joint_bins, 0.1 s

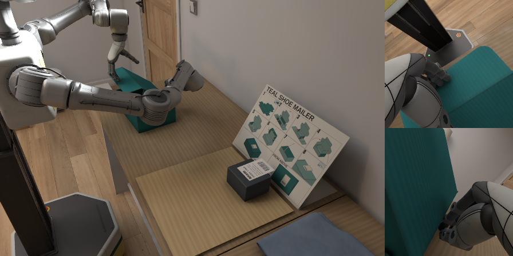R joints 66 32 -59 74 124 -60 -67, 653 38 85, -10 36 -93, -22 90 38, 0, tips 18 44 134, 25 55 135, 6 53 135, -12 55 131. L joints 93 51 -66 132 112 -88 -75, 468 80 259, 50 3 -87, 86 6 50, 99, tips 9 7 134, 25 -109 135, 6 -108 135, -11 -110 131. Torso joints 699. Base. Camera 143 -1246 857, 37 73 -57, 89 -45 0

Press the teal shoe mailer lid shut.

128 128 128 128 128 128 128 1 128 128 128 128 128 128 128 128 128 128 128 128 126 127 127 129 125 129 129 244 128 128 128 128 128 128 128 128 128 128 128 128 128 128 128 128
